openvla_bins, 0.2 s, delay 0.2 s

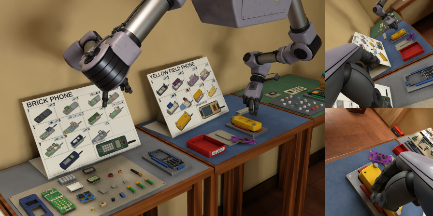R 425 20 1833, 4 93 36, -49 34 -81, 5, tips 15 36 124, 21 55 126, 5 56 125, -12 43 56, -28 40 51. L -162 -40 1423, 16 87 46, -64 45 -63, 96, tips 15 12 123, 26 -105 124, 5 -106 125, -16 -106 122, -40 -102 103. Base. Camera 767, -3 -93 -36

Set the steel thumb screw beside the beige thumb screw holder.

124 120 149 130 209 160 0 128 128 128 128 128 128 128 128 128 128 128 128 128 128 128 128 128 128 128 128 128 255 128 128 128 128 128 128 128 128 128 128 128 128 128 128 128 128 128 128
